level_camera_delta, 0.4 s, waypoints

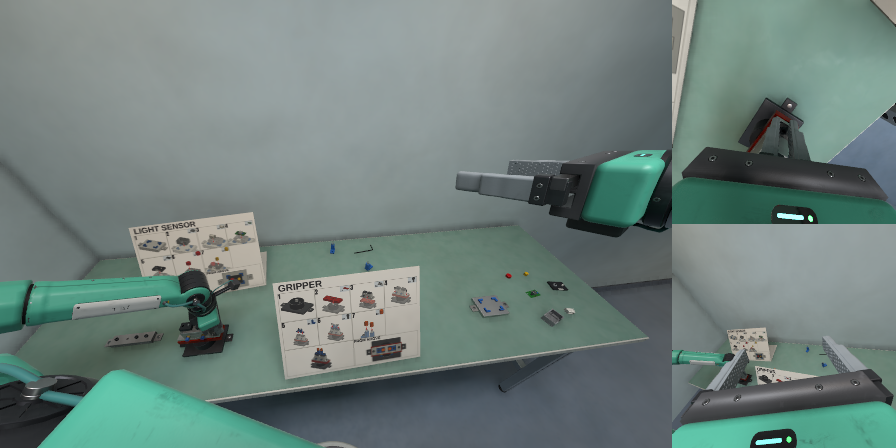R 201 131 256, -51 32 80, 86 11 51, 110. L -370 703 337, -1 100 0, 51 1 -86, 13. Base. Head 15 40. Camera 1638, 0 64 77, 100 0 0

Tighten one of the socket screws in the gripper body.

R500500500500500500500 L501500494499596500487 B500500500
